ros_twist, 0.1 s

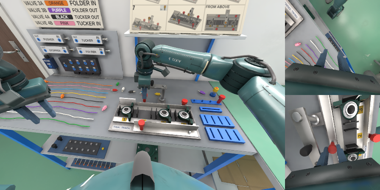R 490 -11 88, 0 0 -100, -100 7 0, 26. L 317 324 140, 0 -1 -100, -57 82 0, 34. Base. Head 0 41. Camera 114 0 412, 75 0 -66, 0 -100 0

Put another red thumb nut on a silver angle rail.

right_twist: {linear: {x: 0.000, y: 0.002, z: -0.026}, angular: {x: 0.00, y: 0.00, z: 0.00}}
right_gripper: {position: 0.000}
left_twist: {linear: {x: 0.000, y: 0.000, z: 0.000}, angular: {x: 0.00, y: 0.00, z: 0.00}}
left_gripper: {position: 0.034}
cmd_vel: {linear: {x: 0.000, y: 0.000}, angular: {z: 0.00}}
head: {pan: 0.00, tilt: 0.00}
